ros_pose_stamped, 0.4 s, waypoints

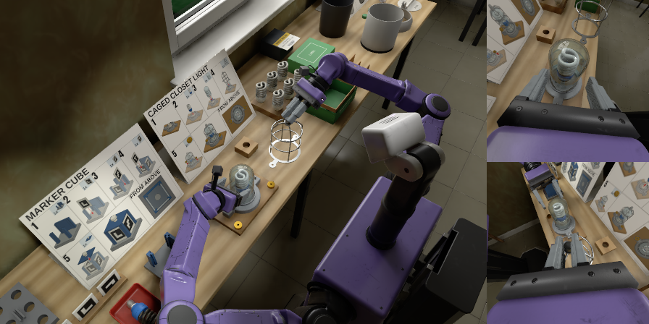R 470 -267 247, 22 79 -57, 96 -27 0, 17. L 485 -4 140, 11 -81 -57, -99 -13 0, 75. Base. Camera 28 540 1153, 38 -49 -78, -79 -61 -1
right_pose: {position: {x: 0.4697, y: -0.2665, z: 0.2467}, orientation: {x: -0.708, y: -0.534, z: -0.368, w: 0.279}}
right_gripper: {position: 0.0166}
left_pose: {position: {x: 0.4845, y: -0.0037, z: 0.1399}, orientation: {x: 0.668, y: -0.584, z: 0.348, w: 0.303}}
left_gripper: {position: 0.0750}
base: {forward: 0.0000, left: 0.0000, turn_left: 0.000}

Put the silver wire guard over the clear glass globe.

right_pose: {position: {x: 0.4773, y: -0.1892, z: 0.3552}, orientation: {x: -0.708, y: -0.534, z: -0.369, w: 0.279}}
right_gripper: {position: 0.0069}
left_pose: {position: {x: 0.4426, y: 0.0866, z: 0.0860}, orientation: {x: 0.639, y: -0.605, z: 0.344, w: 0.327}}
left_gripper: {position: 0.0520}
base: {forward: -0.0002, left: 0.0000, turn_left: 0.000}
